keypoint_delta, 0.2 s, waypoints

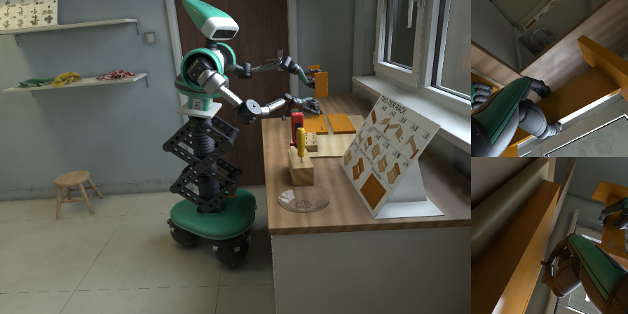R 430 511 1905, 85 43 -30, 33 0 94, 0, tips 18 37 107, 19 53 108, 6 45 62, -10 43 56, -22 42 51. L 469 346 2111, 100 -1 -1, -1 -100 -1, 54, tips 15 -12 124, 24 -81 125, 7 -81 126, -10 -43 56, -22 -42 51. Base. Camera 1291, -3 36 93, 100 9 0

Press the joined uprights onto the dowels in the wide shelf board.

R500501499t502516491i504484488m500500500r500500500l501499501 L500499500500515500500485499t502471494i499518497m499517495r500501500l501500500 B500500500
